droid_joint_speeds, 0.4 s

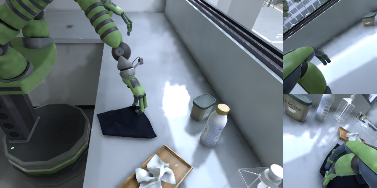R joints -35 58 -65 103 3 17 55, 659 -408 25, -1 2 -100, 47 -88 -2, 24, tips 15 22 147, 23 61 144, 6 60 143. L joints -38 27 -1 108 -61 42 77, 568 -36 222, 0 0 -100, -100 0 0, 118, tips 15 27 141, 23 -110 144, 6 -110 144. Torso joints 460. Camera 596 -985 587, 11 76 -64, 99 -9 6

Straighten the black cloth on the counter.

[-0.05, 0.02, -0.03, 0.00, 0.02, 0.05, 0.04, 0.70, 0.000, 0.000, 0.000, 0.000, 0.000, 0.000, 0.000, 0.004, 0.000, 0.00, 0.00, 0.00, 0.00, 0.00, 0.00, 0.00, 0.00, 0.000, 0.000, 0.000, 0.000, 0.000, 0.000, 0.000, 0.000, 0.000, 0.000]
